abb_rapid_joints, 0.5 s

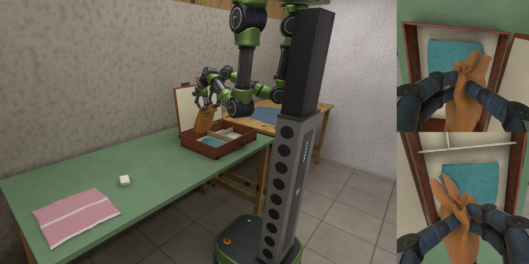R joints -29 -3 119 -15 -78 -152, 451 -42 278, 0 8 -100, -100 -1 0, 4, tips 0 -10 142, 12 11 145, -12 10 144. L joints -23 -6 122 -12 -77 -157, 452 74 278, 0 -8 -100, 100 1 0, 5, tips 0 10 143, 12 -12 145, -12 -12 145. Torso joints 820. Base. Camera -514 1156 665, 63 -69 -35, -73 -68 2
T_ROB_R: MoveAbsJ [-28.8,-3.4,119.3,-14.9,-78.1,-151.9], vmax, fine, tool0;
T_ROB_R: g_MoveTo 3.5;
T_ROB_R: Set_thumb [0.0,-9.8,142.1];
T_ROB_R: Set_index [11.5,11.4,144.7];
T_ROB_R: Set_middle [-11.5,10.2,144.2];
T_ROB_L: MoveAbsJ [-22.7,-5.7,121.7,-11.5,-77.2,-156.7], vmax, fine, tool0;
T_ROB_L: g_MoveTo 5.3;
T_ROB_L: Set_thumb [0.0,10.5,142.5];
T_ROB_L: Set_index [11.5,-12.2,145.3];
T_ROB_L: Set_middle [-11.5,-11.6,144.7];
Set_torso [820.0];
Set_base [0.0,0.0,0.0];

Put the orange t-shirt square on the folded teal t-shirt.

T_ROB_R: MoveAbsJ [-28.6,-3.5,119.4,-14.8,-78.0,-152.1], vmax, fine, tool0;
T_ROB_R: g_MoveTo 0.0;
T_ROB_R: Set_thumb [0.0,12.5,128.6];
T_ROB_R: Set_index [11.5,-8.9,135.2];
T_ROB_R: Set_middle [-11.5,-7.8,135.5];
T_ROB_L: MoveAbsJ [-23.0,-5.7,121.6,-11.7,-77.2,-156.5], vmax, fine, tool0;
T_ROB_L: g_MoveTo 0.0;
T_ROB_L: Set_thumb [0.0,-13.1,128.8];
T_ROB_L: Set_index [11.5,8.7,135.2];
T_ROB_L: Set_middle [-11.5,7.7,135.7];
Set_base [0.1,-12.3,0.0];
